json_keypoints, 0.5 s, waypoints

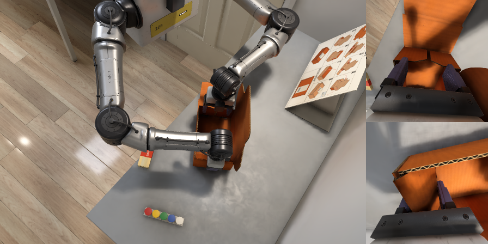R 584 -223 893, -4 4 -100, -67 74 6, 45. L 453 -84 939, 0 0 -100, 74 67 0, 78. Base. Camera 758 -596 1893, -32 35 -88, 66 75 6
{"right": {"points": [588.7, -227.7, 1012.6, 606.0, -246.5, 891.0, 562.5, -198.9, 894.6]}, "left": {"points": [452.7, -84.4, 1058.8, 489.2, -51.2, 938.9, 416.6, -117.5, 938.7]}, "base": [0.0, 0.0, 0.000]}

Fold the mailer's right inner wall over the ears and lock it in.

{"right": {"points": [575.6, -214.1, 1006.0, 603.1, -244.0, 891.7, 579.6, -218.3, 884.8]}, "left": {"points": [451.8, -83.2, 1047.0, 488.6, -49.7, 927.1, 415.5, -116.6, 926.9]}, "base": [0.3, -0.1, 0.000]}
